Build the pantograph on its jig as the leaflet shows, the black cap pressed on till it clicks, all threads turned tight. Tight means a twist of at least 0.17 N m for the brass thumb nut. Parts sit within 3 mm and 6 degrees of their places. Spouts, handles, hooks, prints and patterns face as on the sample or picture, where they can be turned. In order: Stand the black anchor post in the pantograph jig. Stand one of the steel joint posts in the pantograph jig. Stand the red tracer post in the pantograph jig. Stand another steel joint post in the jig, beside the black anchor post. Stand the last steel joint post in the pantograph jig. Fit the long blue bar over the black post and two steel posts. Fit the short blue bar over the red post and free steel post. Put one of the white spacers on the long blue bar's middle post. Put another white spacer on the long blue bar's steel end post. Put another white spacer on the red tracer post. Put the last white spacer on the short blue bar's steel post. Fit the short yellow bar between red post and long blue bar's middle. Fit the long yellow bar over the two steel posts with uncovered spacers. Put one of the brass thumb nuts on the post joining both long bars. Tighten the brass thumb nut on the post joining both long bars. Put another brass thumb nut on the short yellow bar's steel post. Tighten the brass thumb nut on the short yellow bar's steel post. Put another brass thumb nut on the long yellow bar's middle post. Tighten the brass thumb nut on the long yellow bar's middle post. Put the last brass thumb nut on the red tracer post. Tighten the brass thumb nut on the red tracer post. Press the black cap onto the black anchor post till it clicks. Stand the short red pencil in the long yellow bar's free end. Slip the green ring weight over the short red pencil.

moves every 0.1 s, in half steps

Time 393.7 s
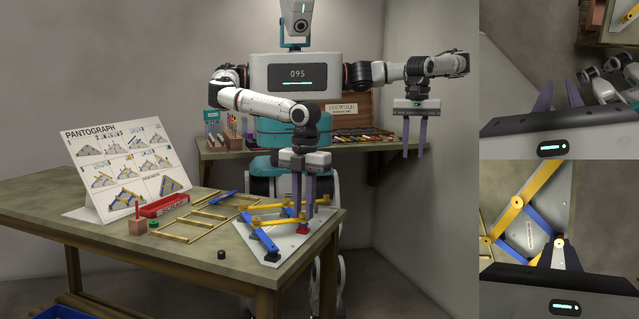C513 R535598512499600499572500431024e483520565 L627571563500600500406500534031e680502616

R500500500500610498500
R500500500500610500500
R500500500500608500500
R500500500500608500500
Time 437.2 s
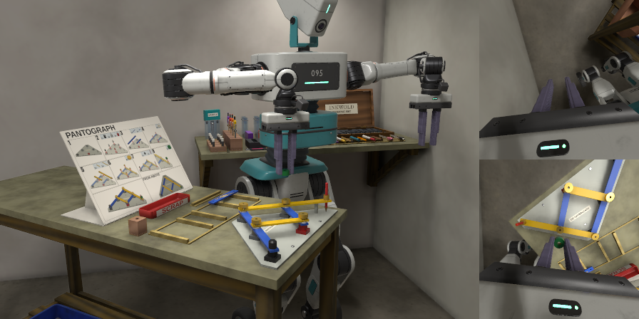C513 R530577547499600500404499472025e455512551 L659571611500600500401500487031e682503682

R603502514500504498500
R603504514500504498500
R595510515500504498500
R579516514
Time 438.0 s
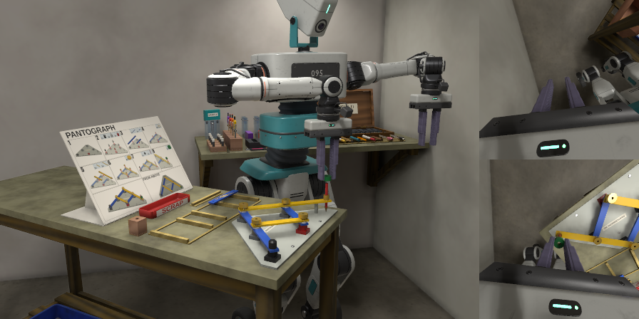C513 R559583551500600500403500476025e484515539 L659571611500600500401500487031e682503682

hold
hold
R498500500
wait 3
R500502498
R500504496500500502500
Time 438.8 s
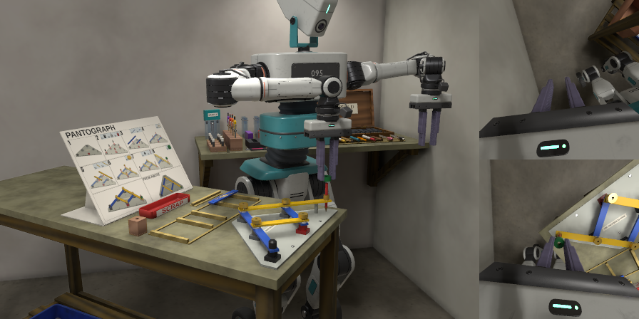C513 R559583551501600500403501476025e484516539 L659571611500600500401500487031e682503682

R500508496
R500510498
R500510500498500500500
R500510500
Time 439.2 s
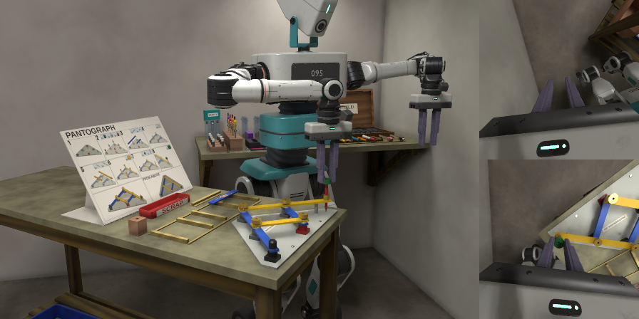C513 R558585550500600500403499476025e484516539 L659571611500600500401500487031e682503682

R500510500
R500510500
R500510500
R500510500
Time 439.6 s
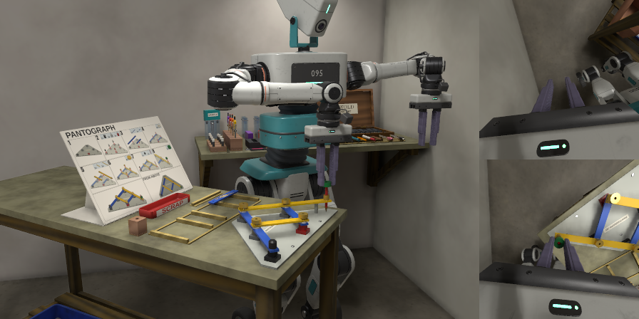C513 R558587550499600499403499476025e485517539 L659571611500600500401500487031e682503682

R500510500
R500510500
R500510500
R500512500
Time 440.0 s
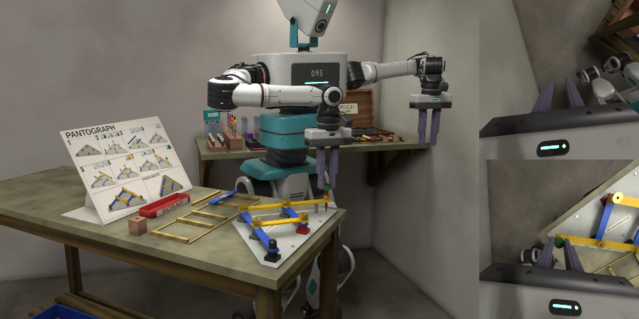C513 R558589550500600499403499476025e485519539 L659571611500600500401500487031e682503682

R500512500
R500510500
R500510500
R500510500
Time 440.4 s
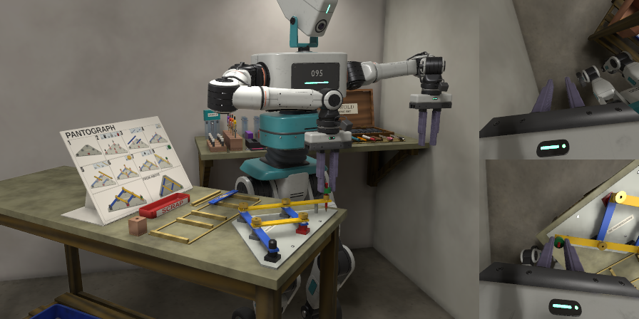C513 R558592550499600499403499476025e485520539 L659571611500600500401500487031e682503682

R500510500
R500510500
R500508500
hold
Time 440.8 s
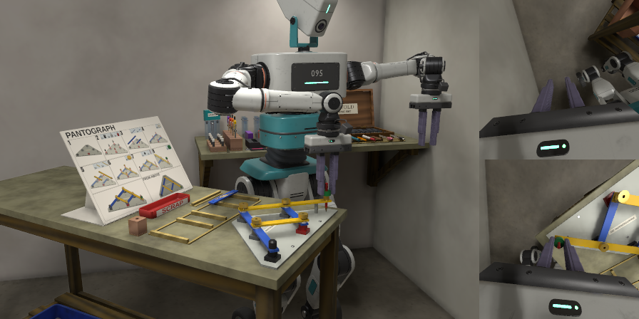C513 R559594550500600499403499476025e485521540 L659571611500600500401500487031e682503682

hold
R500500500
hold
hold
hold
R500500500500500500513
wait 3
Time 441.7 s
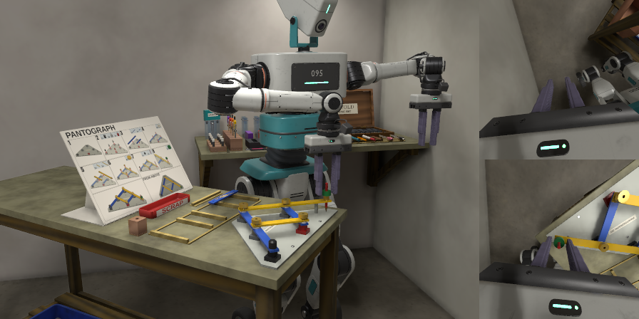C513 R559594550499600499403499476038e485521540 L659571611500600500401500487031e682503682

hold
hold
R500488500
R500470500
R500446500
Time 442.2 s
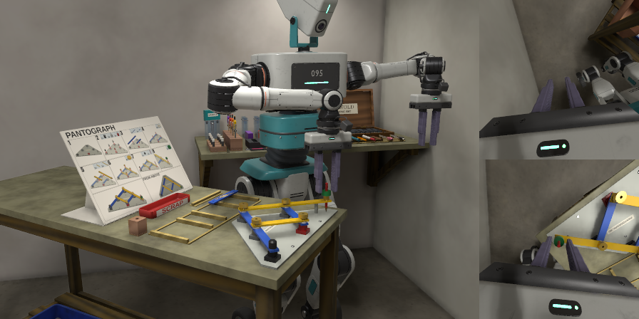C513 R559591550500600499403499476038e485519539 L659571611500600500401500487031e682503682

R500428500
R504416502
R510410505
R523410514
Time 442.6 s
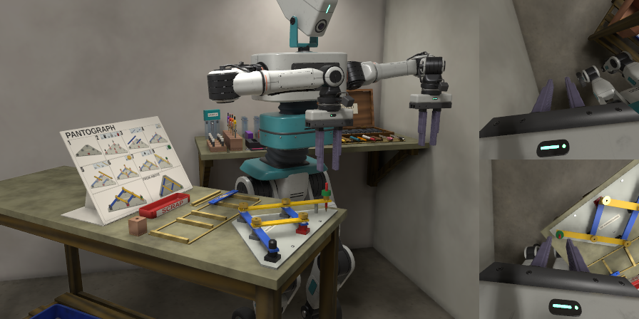C513 R559576550500600499403500476038e486512539 L659571611500600500401500487031e682503682

R536420523502500500500
R555444534
R569470543
R574492547e585482504
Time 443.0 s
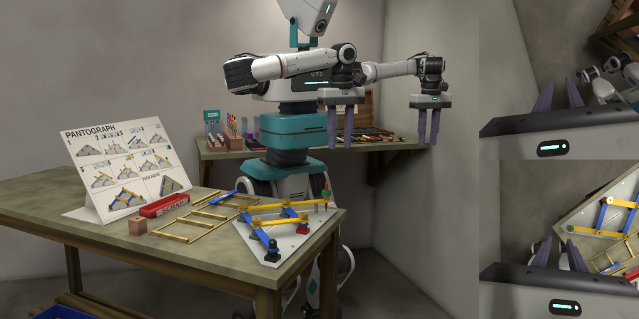C513 R571560557500600500403500476038e499505538 L659571611500600500401500487031e682503682

R565506541
R546514529
R527518518
R513514507
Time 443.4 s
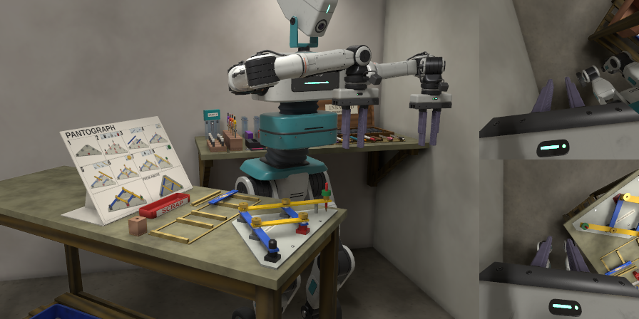C513 R581562564499600500403499476038e511504539 L659571611500600500401500487031e682503682

hold
R500500500
hold
hold
